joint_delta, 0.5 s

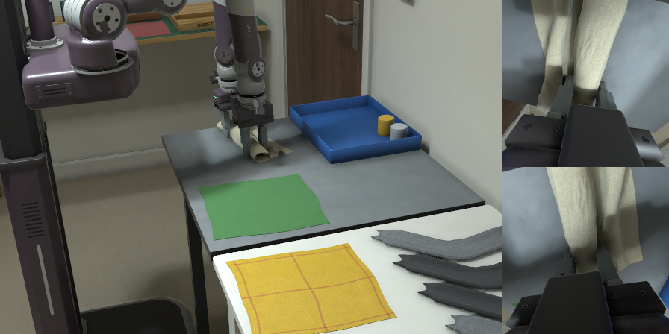R joints -21 82 -20 111 -1 7 -76, 420 -51 16, 1 0 -100, 99 15 1, 35. L joints -17 73 -5 111 -19 0 -46, 400 88 15, 1 0 -100, -99 -15 -1, 37. Torso joints 814. Base. Camera 21 -1671 766, 21 88 -43, 97 -25 -5

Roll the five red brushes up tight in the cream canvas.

R500501500498504501496498 L500505493504500499500498 B500500500
